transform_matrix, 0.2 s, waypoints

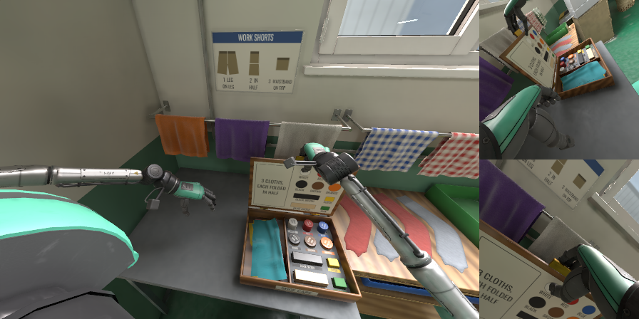R 605 32 366, 45 15 -88, 84 27 47, 32, tips 15 24 124, 21 70 126, 4 71 125, -12 71 122, -27 73 109. L 355 339 214, 5 -8 -100, -62 78 -9, 80, tips 15 0 125, 21 -94 126, 4 -94 125, -13 -95 122, -27 -93 108. Base. Head 26 35. Camera 80 39 720, 73 35 -58, 44 -90 0
right matrix: -0.302 0.841 0.448 0.605 0.953 0.265 0.145 0.032 0.003 0.471 -0.882 0.366; gripper: 0.032; thumb: 0.015 0.024 0.124; index: 0.021 0.070 0.126; middle: 0.004 0.071 0.125; ring: -0.012 0.071 0.122; little: -0.027 0.073 0.109
left matrix: -0.785 -0.617 0.046 0.355 -0.619 0.782 -0.079 0.339 0.013 -0.091 -0.996 0.214; gripper: 0.080; thumb: 0.015 0.000 0.125; index: 0.021 -0.094 0.126; middle: 0.004 -0.094 0.125; ring: -0.013 -0.095 0.122; little: -0.027 -0.093 0.108
base: 0.000 0.000 0.000
head: 0.451 0.619

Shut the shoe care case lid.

right matrix: -0.302 0.824 0.479 0.576 0.953 0.262 0.151 0.022 -0.001 0.502 -0.865 0.363; thumb: 0.015 0.023 0.125; middle: 0.004 0.070 0.125; ring: -0.012 0.070 0.122
left matrix: -0.785 -0.617 0.046 0.355 -0.619 0.782 -0.078 0.339 0.012 -0.090 -0.996 0.214; thumb: 0.015 0.001 0.125; ring: -0.012 -0.094 0.122; little: -0.028 -0.095 0.107
